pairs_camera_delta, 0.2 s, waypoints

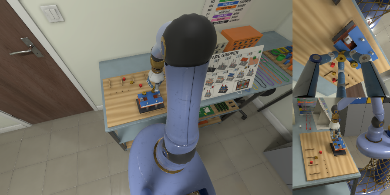R 56 -63 746, 0 53 84, -82 48 -31, 19, tips 0 -17 146, 15 8 146, -16 9 146. Base. Head -15 57. Camera 729, 0 -54 -84

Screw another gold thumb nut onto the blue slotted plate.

position x=-20 y=+34 z=-22 rotation rx=-0.5 ry=-10.0 rz=-15.6 grip=-14 thumb thumb_x=+0 thumb_y=+12 thumb_z=-6 index index_x=-16 index_y=-10 index_z=-9 middle middle_x=+16 middle_y=-10 middle_z=-9 | head pan=+0.3 tilt=+0.0
